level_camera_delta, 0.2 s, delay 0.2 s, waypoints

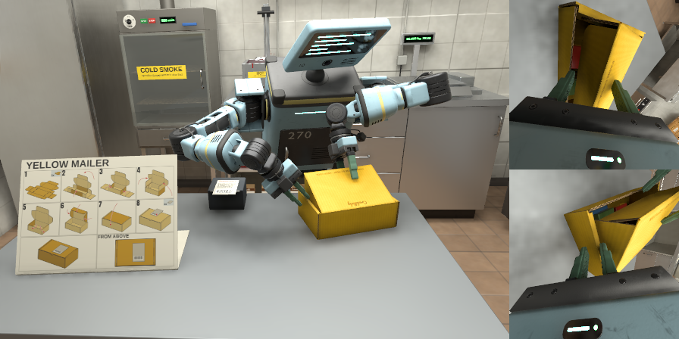R 126 496 988, 65 75 12, 74 -66 15, 22. L 283 462 1058, 12 85 -52, 20 -53 -82, 69. Base. Camera 583, -1 37 93, 100 4 0

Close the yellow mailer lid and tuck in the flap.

R499508498500501502499 L497531509542501510503 B500499500
